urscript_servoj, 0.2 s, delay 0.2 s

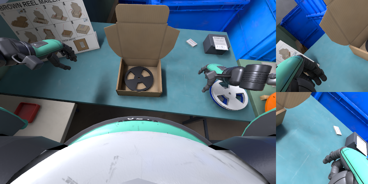R joints 0 105 -35 138 24 -39 86, 345 -317 113, -1 2 -100, 100 -5 -1, 60, tips 15 -4 124, 15 98 126, 6 43 74, -10 40 66, -22 39 60. L joints 27 112 -44 140 57 -23 44, 373 284 212, 12 -6 -99, -93 34 -14, 26, tips 15 -26 125, 21 -68 126, 4 -67 125, -13 -67 122, -27 -70 109. Torso joints 328. Base. Head 0 63. Camera 83 0 562, 41 0 -91, 0 -100 0
servoj([0.0087, 1.8345, -0.6134, 2.4021, 0.4246, -0.6843, 1.5025]) # right
rq_move(95) # right
set_thumb([0.015, -0.004, 0.124]) # right
set_index([0.015, 0.098, 0.126]) # right
set_middle([0.006, 0.043, 0.074]) # right
set_ring([-0.010, 0.040, 0.066]) # right
set_little([-0.022, 0.039, 0.060]) # right
servoj([0.4687, 1.9475, -0.7758, 2.4430, 0.9884, -0.3979, 0.7610]) # left
rq_move(185) # left
set_thumb([0.015, -0.026, 0.125]) # left
set_index([0.021, -0.068, 0.126]) # left
set_middle([0.004, -0.067, 0.125]) # left
set_ring([-0.013, -0.067, 0.122]) # left
set_little([-0.027, -0.070, 0.109]) # left
set_torso([0.328])
set_base([0.000, 0.000, 0.0000])
set_head([0.0010, 1.1006])

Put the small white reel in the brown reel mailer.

servoj([0.1678, 2.0295, -0.9021, 2.3405, 0.3135, -0.5479, 1.7969]) # right
set_thumb([0.015, -0.005, 0.124]) # right
set_ring([-0.010, 0.041, 0.066]) # right
set_little([-0.021, 0.039, 0.060]) # right
servoj([0.4677, 1.9461, -0.7739, 2.4422, 0.9896, -0.3995, 0.7598]) # left
set_thumb([0.015, -0.027, 0.125]) # left
set_middle([0.004, -0.067, 0.126]) # left
